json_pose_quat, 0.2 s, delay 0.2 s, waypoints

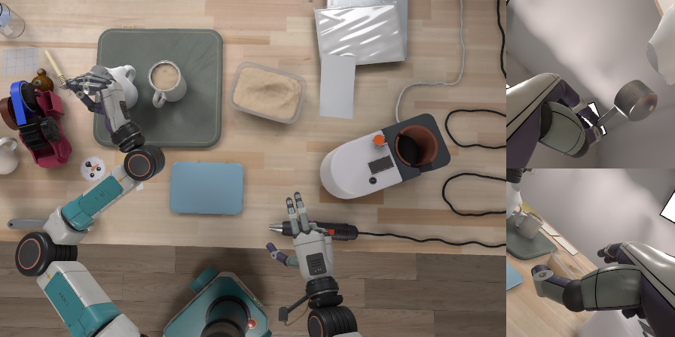R 449 169 1085, 26 42 -87, 46 74 50, 85, tips 82 26 99, 24 124 108, 4 129 114, -8 29 64, -16 31 56. L 313 717 1159, -45 89 6, -87 -42 -26, 0, tips 15 -41 121, 21 -53 121, 3 -51 122, -13 -49 119, -28 -50 106. Camera 407 262 1957, 7 8 -99, 73 -69 0
{"right": {"position": [0.449, 0.169, 1.085], "rotation": [0.071, 0.266, 0.929, 0.248], "gripper": 0.085, "thumb": [0.082, 0.026, 0.099], "index": [0.024, 0.124, 0.108], "middle": [0.004, 0.129, 0.114], "ring": [-0.008, 0.029, 0.064], "little": [-0.016, 0.031, 0.056]}, "left": {"position": [0.313, 0.717, 1.159], "rotation": [0.461, -0.625, 0.278, 0.565], "gripper": 0.000, "thumb": [0.015, -0.041, 0.121], "index": [0.021, -0.053, 0.121], "middle": [0.003, -0.051, 0.122], "ring": [-0.013, -0.049, 0.119], "little": [-0.028, -0.050, 0.106]}}

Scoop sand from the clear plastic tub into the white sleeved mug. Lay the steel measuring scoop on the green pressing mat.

{"right": {"rotation": [0.071, 0.267, 0.928, 0.248], "thumb": [0.082, 0.027, 0.100], "ring": [-0.008, 0.029, 0.063], "little": [-0.015, 0.031, 0.056]}, "left": {"position": [0.336, 0.719, 1.156], "rotation": [0.436, -0.525, 0.345, 0.644], "gripper": 0.001, "thumb": [0.017, -0.071, 0.104], "index": [0.020, -0.038, 0.115], "middle": [0.004, -0.045, 0.119], "ring": [-0.012, -0.045, 0.117]}}
